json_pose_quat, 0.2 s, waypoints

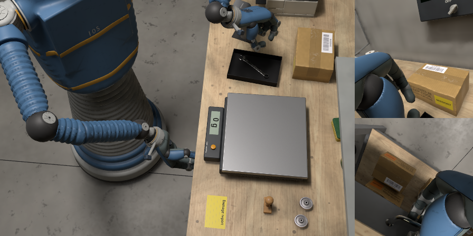R 733 76 50, 70 70 -16, -11 -11 -99, 26, tips 27 49 198, 37 102 200, 7 101 199, -22 102 194. L 589 551 323, 32 18 -93, 6 -98 -17, 5, tips 29 -53 176, 32 -98 179, 11 -70 119, -18 -65 106. Camera 1395 -444 1809, -44 28 -86, 62 78 -6
{"right": {"position": [0.733, 0.076, 0.050], "rotation": [0.600, -0.703, 0.291, -0.250], "gripper": 0.026, "thumb": [0.027, 0.049, 0.198], "index": [0.037, 0.102, 0.200], "middle": [0.007, 0.101, 0.199], "ring": [-0.022, 0.102, 0.194]}, "left": {"position": [0.589, 0.551, 0.323], "rotation": [0.091, -0.982, -0.014, -0.166], "gripper": 0.005, "thumb": [0.029, -0.053, 0.176], "index": [0.032, -0.098, 0.179], "middle": [0.011, -0.070, 0.119], "ring": [-0.018, -0.065, 0.106]}}

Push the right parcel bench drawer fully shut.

{"right": {"position": [0.705, 0.047, 0.054], "rotation": [0.593, -0.709, 0.292, -0.247], "gripper": 0.036, "thumb": [0.027, 0.040, 0.199]}, "left": {"position": [0.590, 0.552, 0.323], "gripper": 0.006, "middle": [0.011, -0.070, 0.120]}}
